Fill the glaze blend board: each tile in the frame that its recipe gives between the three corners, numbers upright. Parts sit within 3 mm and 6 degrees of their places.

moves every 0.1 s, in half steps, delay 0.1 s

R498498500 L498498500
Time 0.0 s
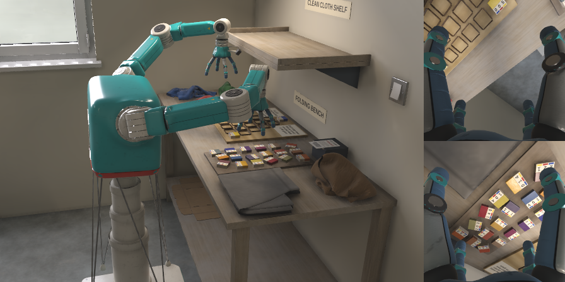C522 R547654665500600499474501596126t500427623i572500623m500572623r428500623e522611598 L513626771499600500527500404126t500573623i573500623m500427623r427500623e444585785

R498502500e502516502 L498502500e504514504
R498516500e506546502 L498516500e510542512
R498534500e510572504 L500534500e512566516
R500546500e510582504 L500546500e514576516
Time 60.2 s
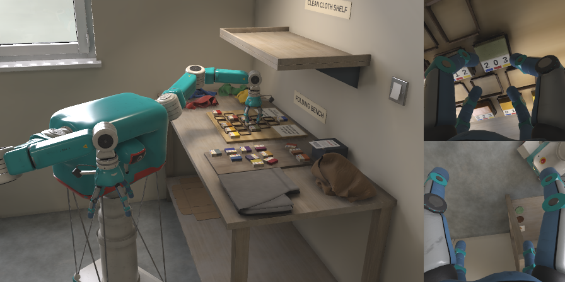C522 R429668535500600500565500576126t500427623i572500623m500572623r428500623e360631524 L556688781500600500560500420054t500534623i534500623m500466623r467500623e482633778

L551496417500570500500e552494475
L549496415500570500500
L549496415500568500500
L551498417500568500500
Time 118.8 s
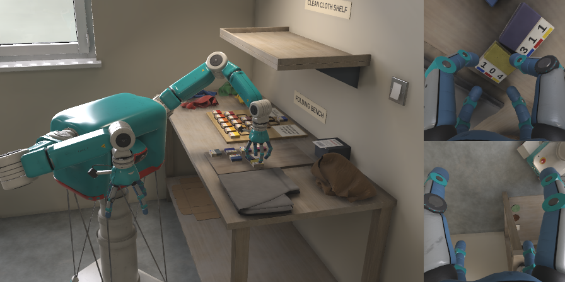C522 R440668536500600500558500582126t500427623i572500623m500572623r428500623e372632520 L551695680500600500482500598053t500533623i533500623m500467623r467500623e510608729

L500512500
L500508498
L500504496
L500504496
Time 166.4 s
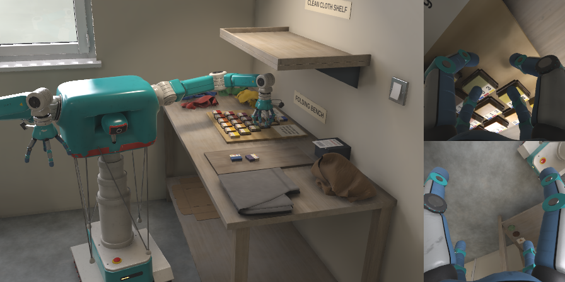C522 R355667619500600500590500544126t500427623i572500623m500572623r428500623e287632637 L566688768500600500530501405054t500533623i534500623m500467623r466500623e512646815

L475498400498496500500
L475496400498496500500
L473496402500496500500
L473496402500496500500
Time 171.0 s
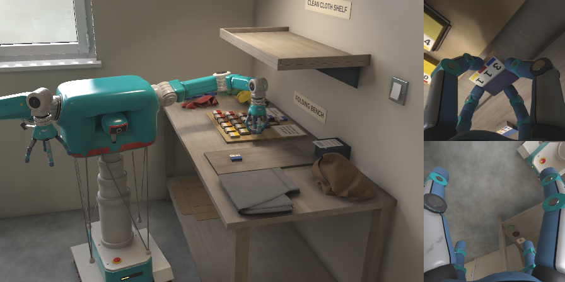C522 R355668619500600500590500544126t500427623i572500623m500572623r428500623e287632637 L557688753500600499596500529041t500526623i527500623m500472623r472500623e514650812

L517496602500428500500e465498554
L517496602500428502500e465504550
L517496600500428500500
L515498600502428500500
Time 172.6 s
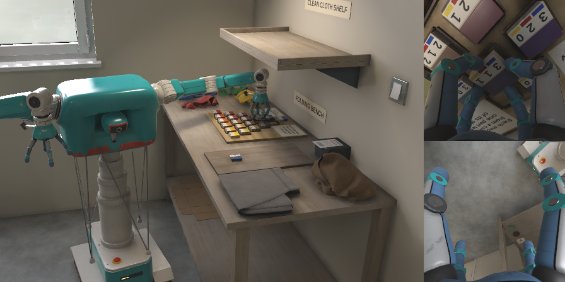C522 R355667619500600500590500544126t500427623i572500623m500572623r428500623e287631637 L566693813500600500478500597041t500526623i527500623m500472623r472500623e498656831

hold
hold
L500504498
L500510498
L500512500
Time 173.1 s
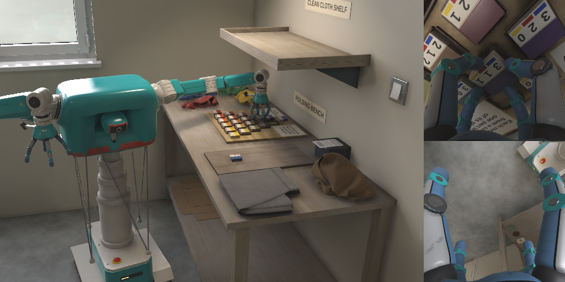C522 R354667619500600500590500544126t500427623i572500623m500572623r428500623e287631637 L566694813500600500477500597041t500526623i527500623m500472623r472500623e498657831

L500512500
L500510500
L500506500
L498502500
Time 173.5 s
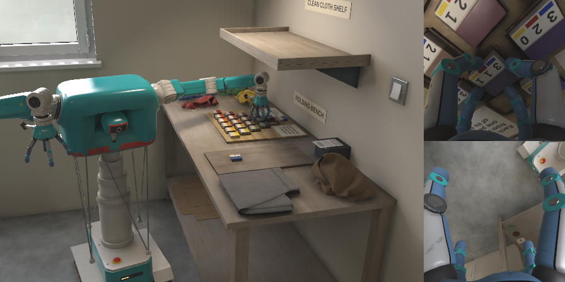C522 R355667619500600500590500544126t500427623i572500623m500572623r428500623e287631637 L566697813500600500477500597041t500526623i527500623m500472623r472500623e498658831

hold
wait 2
L500500500t500495498i493500498m500508498r507500498
Lt500499500i499500500m500501500r501500500
Lt500501500i501500500m500498500r499500500
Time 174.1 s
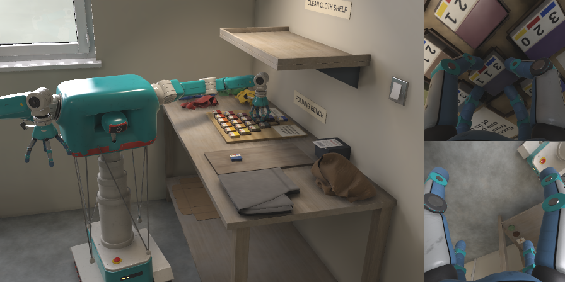C522 R354667619500600500590500544126t500427623i572500623m500572623r428500623e287631637 L566698813500600500477500597041t500526623i527500623m500472623r472500623e498658831

L500494502t500503500i503500500m500497500r497500500
L500482502t500504500i504500500m500496500r496500500
L498470498t500505500i505500500m500496500r496500500
L494464484500506500500t500504500m500498500
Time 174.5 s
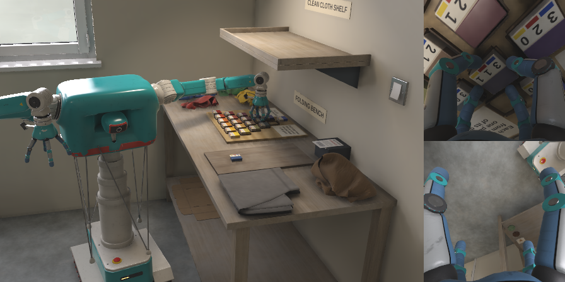C522 R355667619500600500590500544126t500427623i572500623m500572623r428500623e287631637 L566696813500600500477500597047t500529623i530500623m500469623r469500623e498658831

L488464464500514500500t500503500
L481472442500522500500
L475482424500530500500
L471490410500534500500e508482492
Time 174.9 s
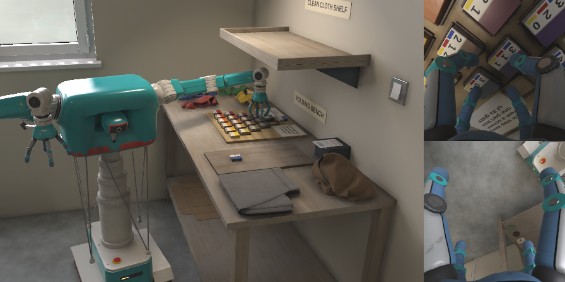C522 R354667619500600500590500544126t500427623i572500623m500572623r428500623e287631637 L564689805500600500487500599054t500533623i533500623m500466623r467500623e499655831

L469496402498538500500e514474488
L467498402498538500500
L469498400500538500500
L469498400500538500500
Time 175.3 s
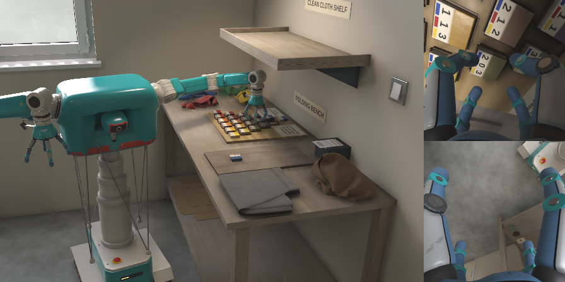C522 R354667619500600500590500544126t500427623i572500623m500572623r428500623e286630637 L557688784500600500515500599054t500534623i534500623m500466623r466500623e502652828

L467496400498538500500
L467496402498538500500
L469498402500538500500
L469498402500538500500
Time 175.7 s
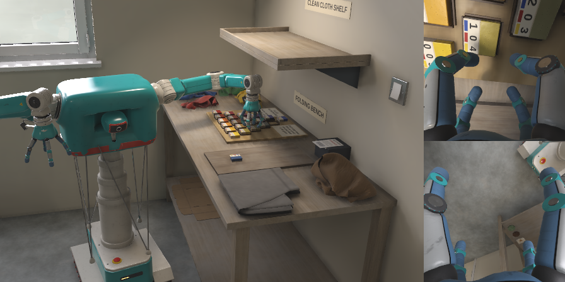C522 R354667619500600500590500544126t500427623i572500623m500572623r428500623e286631637 L550688761500600500543500590054t500534623i534500623m500466623r466500623e509647820

L467496402498538500500
L467496402498538500500
L467496402500538500500
L469496400500538500500
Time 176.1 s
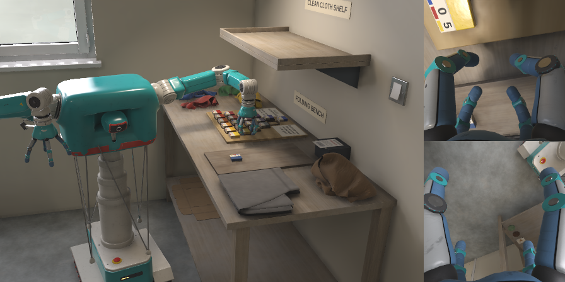C522 R355667619500600500590500544126t500427623i572500623m500572623r428500623e286631637 L543689737500600500570499571054t500534623i534500623m500466623r466500623e516631801

L469496400498536500500e499418402
L469496402498536500500e491430400
L467498404500538500500e487444396
L469498408500536500500e485460400
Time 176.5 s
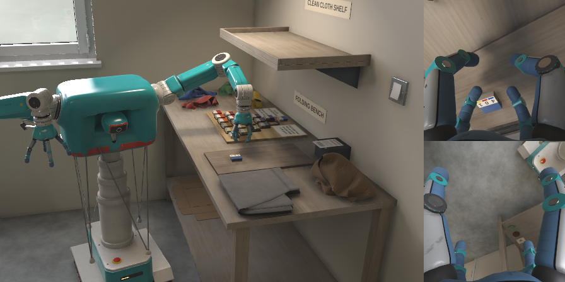C522 R355668619500600500590500544126t500427623i572500623m500572623r428500623e287631637 L537688717500600500586499552054t500534623i534500623m500466623r466500623e516618784

L471500416498532500500
L477504434498526500500
L485506452498520500500
L490510470498512500500
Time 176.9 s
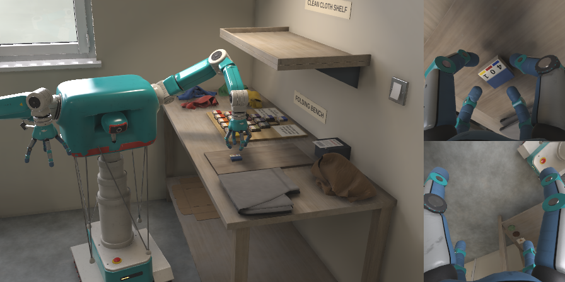C522 R355668619500600500590500544126t500427623i572500623m500572623r428500623e287631637 L531689698500600500596500529054t500534623i534500623m500466623r466500623e512612765

L494510486500506500500
L498504496
hold
hold
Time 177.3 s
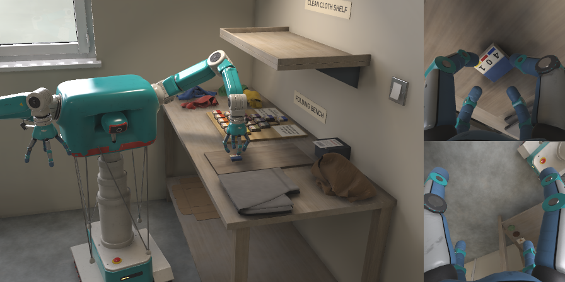C522 R355667619500600500590500544126t500427623i572500623m500572623r428500623e287631637 L529692694500600500597500523054t500534623i534500623m500466623r466500623e512612759

L500510502
L498522502
L498528502
L500526502t500496500i496500500m500504500r504500500
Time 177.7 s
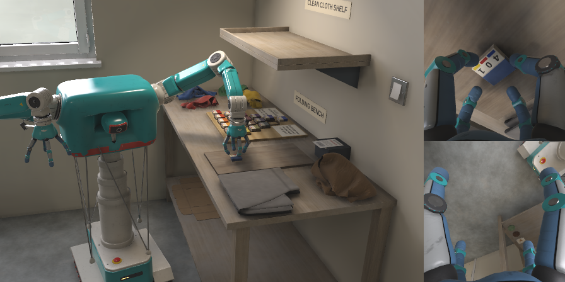C522 R355668619500600500590500544126t500427623i572500623m500572623r428500623e287631637 L529695694500600500597500523054t500534623i534500623m500466623r466500623e512613758

L500518502t500495500i495500500m500505500r505500500
L500508502i495500500m500505500
Lt500495500i495500500m500505500r505500500
Lt500495500i495500500m500505500r505500500
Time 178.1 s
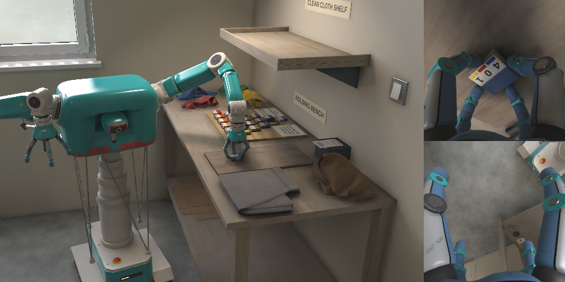C522 R355668619500600500590500544126t500427623i572500623m500572623r428500623e287631637 L529699694500600500597500523046t500529623i530500623m500470623r470500623e512614757

Lt500501500i499500500m500501500r502500500
Lt500497499i494500498m500507498r506500498
L498496500t500492497i488500496m500512496r511500496
L498482500t500488496i484500494m500516494r515500494
L500464502
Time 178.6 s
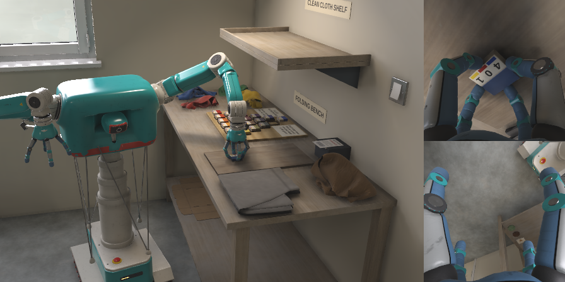C522 R355668619500600500590500544126t500427623i572500623m500572623r428500623e287631637 L529698694500600500597500523042t500527623i527500623m500472623r473500623e512613757

L504454510500496500500t500490496
L508454522500492500500
L518466538500486500500e509502548
L527480556500478500500
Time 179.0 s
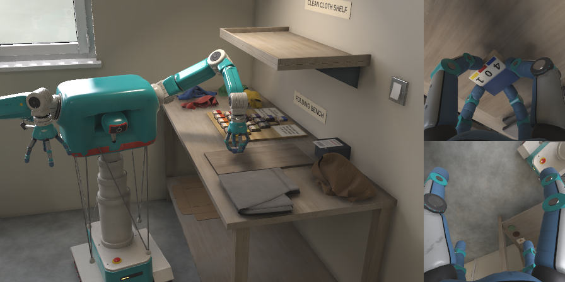C522 R355668619500600500590500544126t500427623i572500623m500572623r428500623e287631637 L531690697500600500596500528041t500527623i527500623m500473623r473500623e512611761

L537490578500470500500
L543494592500464500500
L545496596500462500500
L545498596500462500500
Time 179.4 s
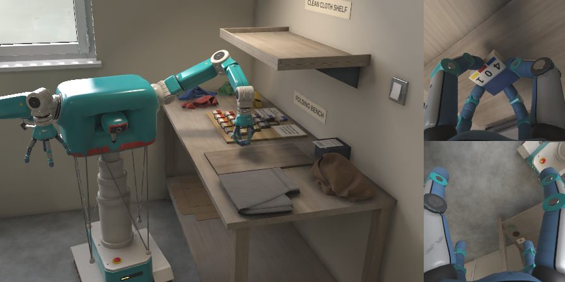C522 R355667619500600500590500544126t500427623i572500623m500572623r428500623e287631637 L541688717500600500585500553041t500527623i527500623m500473623r473500623e516617784

L545498594500462500500
L547498597500462500500e503574584
L547498597500462500500
L545498596502462500500
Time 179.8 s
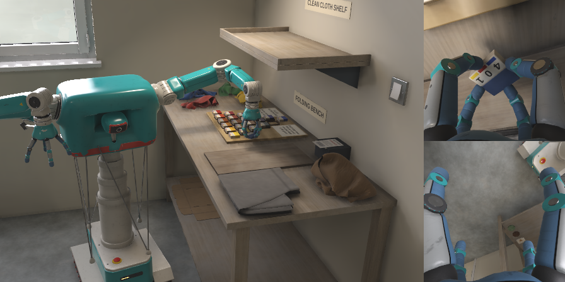C522 R355667619500600500590500544126t500427623i572500623m500572623r428500623e287631637 L550688736500600499569500573041t500527623i527500623m500473623r473500623e517630799

L545498594500462500500
L547498597500462500500
L547498597502462500500
L545498596502464500500
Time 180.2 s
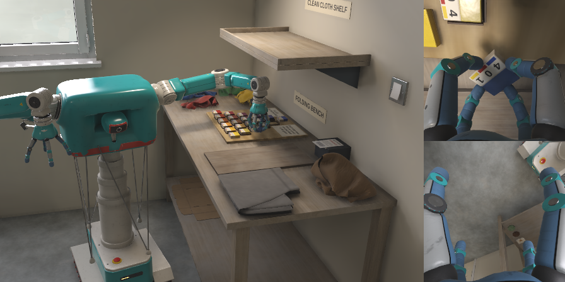C522 R355667619500600500590500544126t500427623i572500623m500572623r428500623e287631637 L560688757500600499544500590041t500527623i527500623m500473623r473500623e514643811

L545498594500464500500
L545498594500462500500
L545496594500462500500
L545498596500462500500
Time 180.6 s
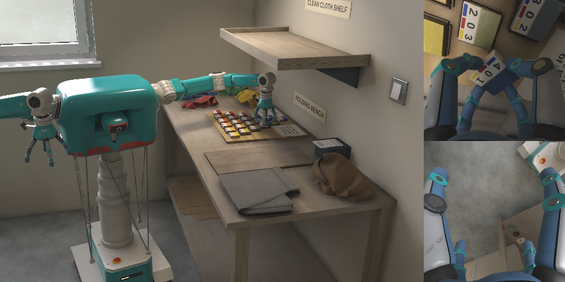C522 R355667619500600500590500544126t500427623i572500623m500572623r428500623e287631637 L571688781500600499513501599041t500527623i527500623m500473623r473500623e510648818

L547498597502462500500
L545498592502464500500
L539500580500468498500
L531504564500474498500
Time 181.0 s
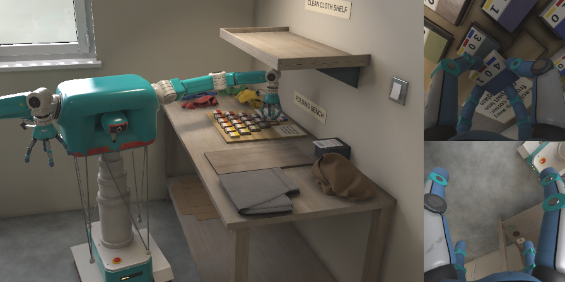C522 R355667619500600500590500544126t500427623i572500623m500572623r428500623e287631637 L580689799500600500489500599041t500527623i527500623m500473623r473500623e510647817

L522510544502482500500
L514516526502490500500
L506516512
L502514504500498500500
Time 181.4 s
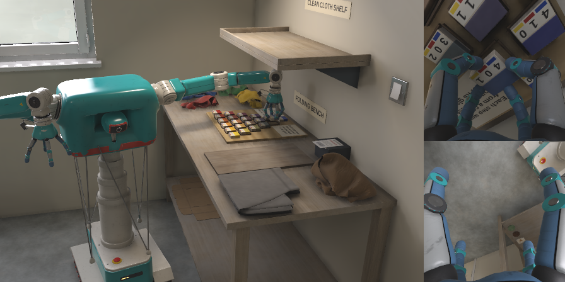C522 R355668619500600500590500544126t500427623i572500623m500572623r428500623e287631637 L584692807500600500477500597041t500527623i527500623m500473623r473500623e512647814

L500508502
hold
hold
hold
L500502500
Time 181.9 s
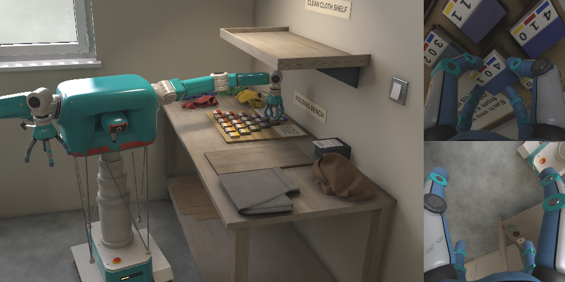C522 R354667619500600500590500544126t500427623i572500623m500572623r428500623e287631637 L584694808500600500476500597041t500527623i527500623m500473623r473500623e512648814

L500508502
L500510502
L500510500
L500508500
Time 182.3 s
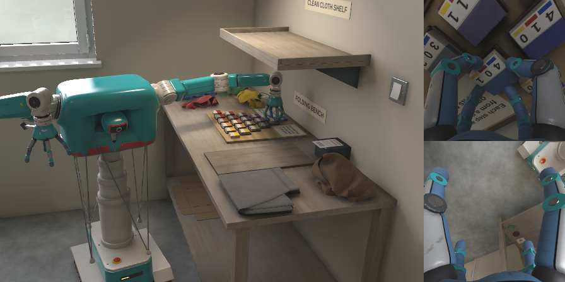C522 R355667619500600500590500544126t500427623i572500623m500572623r428500623e287631637 L584696808500600500476500597041t500527623i527500623m500473623r473500623e512648814

L500506500
hold
hold
L498498502
hold
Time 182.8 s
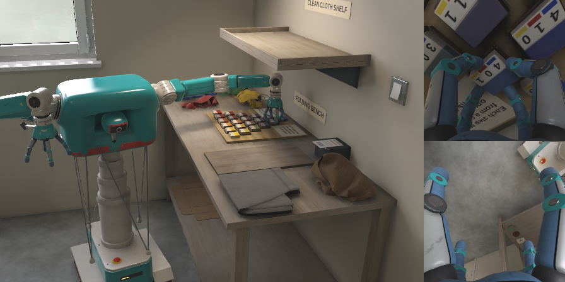C522 R355667619500600500590500544126t500427623i572500623m500572623r428500623e287631637 L584697808500600500476500597041t500527623i527500623m500473623r473500623e512649814

hold
L500498500t500493498i488500496m500512496r510500497
Lt500498499i496500499m500504499r504500499
Lt500501500i501500500m500499500r499500500
L500494502t500502500i502500500m500498500r498500500
L500478502t500503500i503500500m500497500r497500500
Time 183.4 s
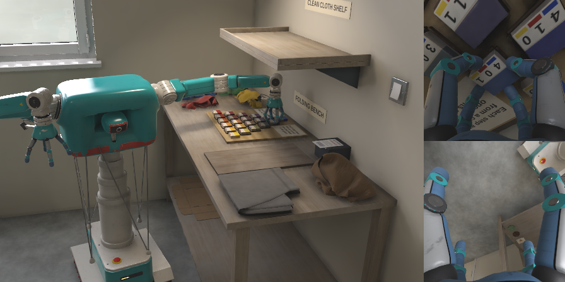C522 R355667619500600500590500544126t500427623i572500623m500572623r428500623e287631637 L584698808500600500476500597043t500528623i528500623m500472623r472500623e512649815

L496460498t500504500i504500500m500496500r496500500
L486448488500506498500i504500500m500496500
L474446474500512498500t500503500i504500500m500496500r496500500
L460448458500520500500t500511500i511500500m500489500r489500500
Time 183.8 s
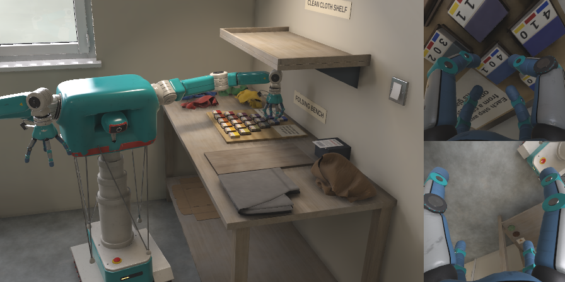C522 R355667619500600500590500544126t500427623i572500623m500572623r428500623e287631637 L582689806501600500479500598052t500532623i532500623m500467623r468500623e511646817

L449452445500526502500
L439460435500530502500
L433470427500532500500
L429484425500534500500
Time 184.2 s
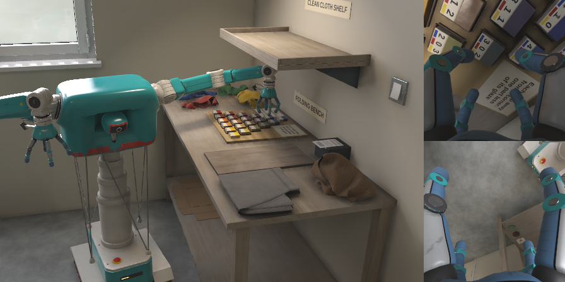C522 R354667619500600500590500544126t500427623i572500623m500572623r428500623e287631637 L572680795500600500497500600070t500542623i541500623m500459623r459500623e508646821

L429494423498534500500
L431498423498534502500
L431498425500534502500
L431498425500534500500
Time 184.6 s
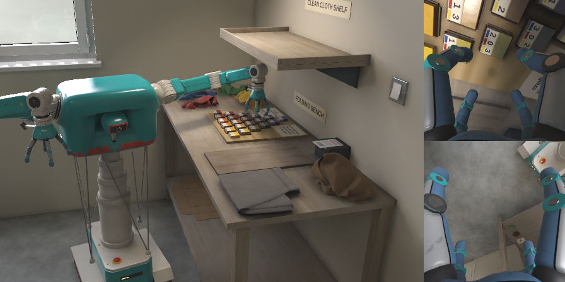C522 R355667619500600500590500544126t500427623i572500623m500572623r428500623e287631637 L557679778501600500522500598072t500543623i543500623m500457623r458500623e506649824

L431498423498534500500
L431498423498534502500
L431496425500534502500e516476476
L431496425500534500500
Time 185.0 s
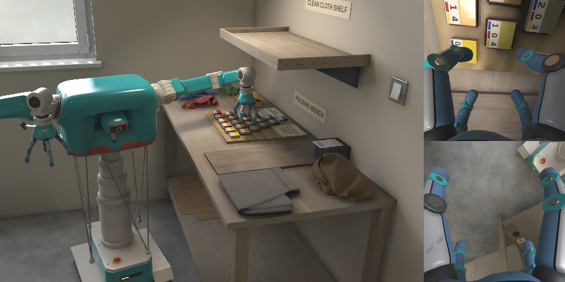C522 R355667619500600500590500544126t500427623i572500623m500572623r428500623e287631637 L540679759500600500550500587072t500543623i543500623m500457623r458500623e509646819

L429498425500534500500
L431498423498534500500
L431498423498534502500
L431496425500534502500
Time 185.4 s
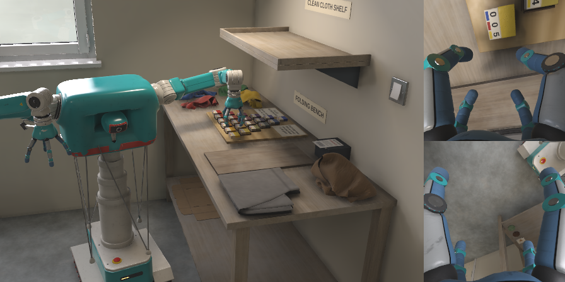C522 R355667619500600500590500544126t500427623i572500623m500572623r428500623e286631637 L526679744501600500568499573072t500543623i543500623m500457623r458500623e512641813

L433494425500534500500
L435486429498532500500
L441474437498528500500
L453470451500522500500
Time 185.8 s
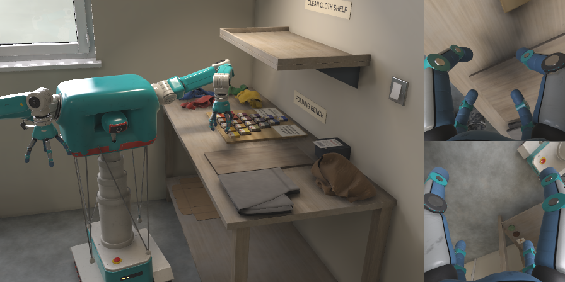C522 R355668619500600500590500544126t500427623i572500623m500572623r428500623e286631637 L512678727500600500585500553072t500543623i543500623m500457623r458500623e516628799

L464470464500518500500
L478474476498512502500
L488480488
L496488496500502500500
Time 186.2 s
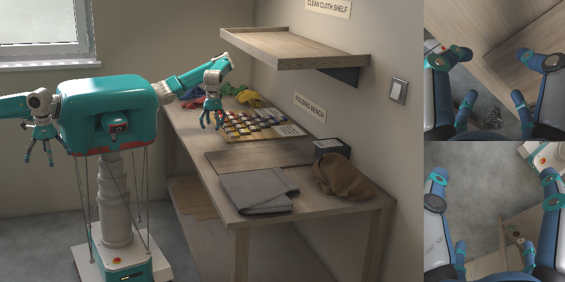C522 R354668619500600500590500544126t500427623i572500623m500572623r428500623e287631637 L503672718500600500591500541072t500543623i543500623m500457623r458500623e515618790

hold
L500498502
hold
hold
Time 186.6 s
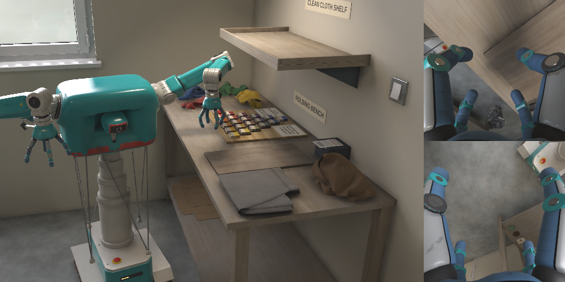C522 R355668619500600500590500544126t500427623i572500623m500572623r428500623e287631637 L503671717500600500592500540072t500543623i543500623m500457623r458500623e515618789

hold
hold
hold
hold
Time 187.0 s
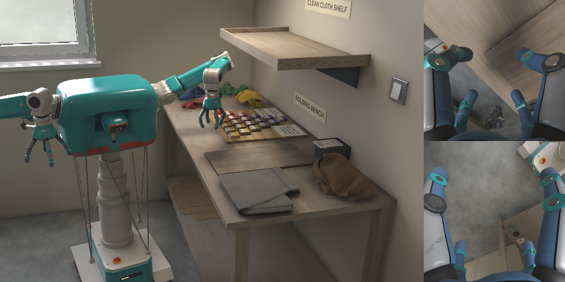C522 R355667619500600500590500544126t500427623i572500623m500572623r428500623e287631637 L503671717500600500592500540072t500543623i543500623m500457623r458500623e515618789

hold
hold
hold
hold
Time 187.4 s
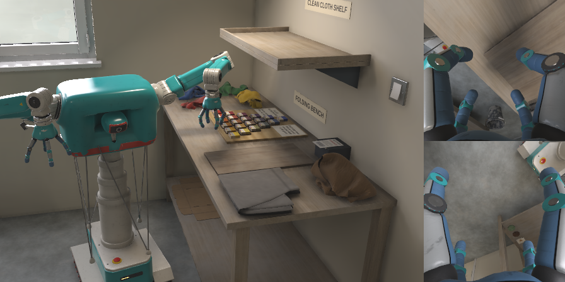C522 R355667619500600500590500544126t500427623i572500623m500572623r428500623e287631637 L503671717500600500592500540072t500543623i543500623m500457623r458500623e515618789

done
